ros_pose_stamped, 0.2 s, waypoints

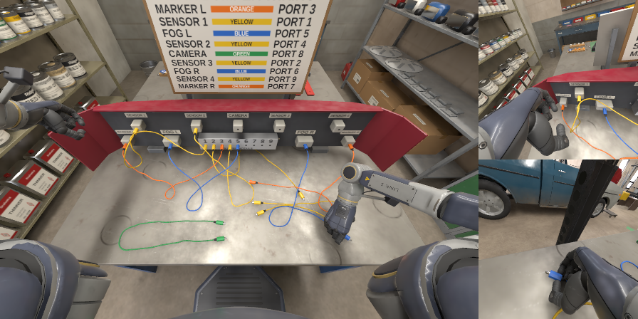R 258 -367 795, -25 -27 -93, -73 68 0, 5, tips 18 32 106, 18 60 107, 6 43 74, -10 40 66, -22 39 59. L 473 447 1104, 19 -33 -93, -87 -50 0, 15, tips 18 -26 106, 17 -69 107, 6 -44 74, -10 -41 66, -22 -40 59. Base. Head 0 52. Camera 107 1 1435, 61 0 -79, 0 -100 0
right_pose: {position: {x: 0.2581, y: -0.3668, z: 0.7954}, orientation: {x: 0.390, y: -0.901, z: 0.074, w: 0.173}}
right_gripper: {position: 0.0046}
right_thumb: {thumb_x: 0.0182, thumb_y: 0.0318, thumb_z: 0.1057}
right_index: {index_x: 0.0182, index_y: 0.0598, index_z: 0.1072}
right_middle: {middle_x: 0.0058, middle_y: 0.0430, middle_z: 0.0741}
right_ring: {ring_x: -0.0096, ring_y: 0.0404, ring_z: 0.0659}
right_little: {little_x: -0.0217, little_y: 0.0392, little_z: 0.0593}
left_pose: {position: {x: 0.4727, y: 0.4465, z: 1.1036}, orientation: {x: 0.850, y: -0.491, z: 0.166, w: 0.096}}
left_gripper: {position: 0.0152}
left_thumb: {thumb_x: 0.0176, thumb_y: -0.0258, thumb_z: 0.1060}
left_index: {index_x: 0.0173, index_y: -0.0686, index_z: 0.1075}
left_middle: {middle_x: 0.0063, middle_y: -0.0435, middle_z: 0.0743}
left_ring: {ring_x: -0.0099, ring_y: -0.0406, ring_z: 0.0661}
left_little: {little_x: -0.0216, little_y: -0.0395, little_z: 0.0593}
base: {forward: 0.0000, left: 0.0000, turn_left: 0.000}
head: {pan: -0.002, tilt: 0.908}

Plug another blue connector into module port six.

right_pose: {position: {x: 0.2577, y: -0.3669, z: 0.7924}, orientation: {x: 0.390, y: -0.901, z: 0.074, w: 0.173}}
right_gripper: {position: 0.0007}
right_thumb: {thumb_x: 0.0172, thumb_y: 0.0337, thumb_z: 0.1064}
right_index: {index_x: 0.0187, index_y: 0.0564, index_z: 0.1073}
right_middle: {middle_x: 0.0057, middle_y: 0.0432, middle_z: 0.0745}
right_ring: {ring_x: -0.0096, ring_y: 0.0404, ring_z: 0.0661}
right_little: {little_x: -0.0215, little_y: 0.0393, little_z: 0.0589}
left_pose: {position: {x: 0.4728, y: 0.4463, z: 1.1038}, orientation: {x: 0.850, y: -0.491, z: 0.166, w: 0.095}}
left_index: {index_x: 0.0172, index_y: -0.0693, index_z: 0.1076}
left_middle: {middle_x: 0.0063, middle_y: -0.0435, middle_z: 0.0744}
left_ring: {ring_x: -0.0100, ring_y: -0.0407, ring_z: 0.0655}
left_little: {little_x: -0.0212, little_y: -0.0396, little_z: 0.0591}
base: {forward: 0.0001, left: 0.0000, turn_left: 0.000}
head: {pan: -0.005, tilt: 0.907}
